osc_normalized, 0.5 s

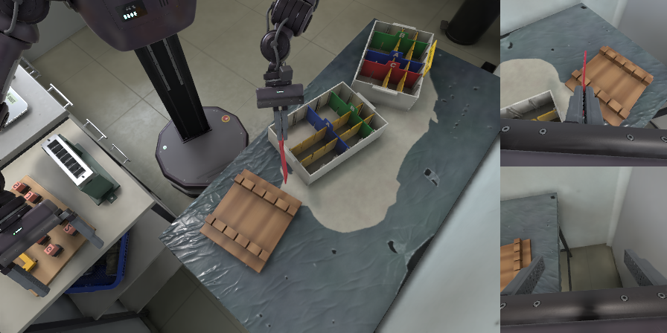R 600 -357 290, 75 23 -63, 28 -96 -1, 110. L 519 160 216, 71 -31 -63, -40 -92 0, 2. Base. Camera 816 -54 825, -39 15 -91, 47 88 -5

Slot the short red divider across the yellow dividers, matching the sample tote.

[0.001, 0.002, 0.000, 0.000, 0.000, 0.000, -1.00, -0.088, 0.596, -0.028, -0.009, 0.002, 0.551, 1.00, 0.000, 0.000, 0.000]
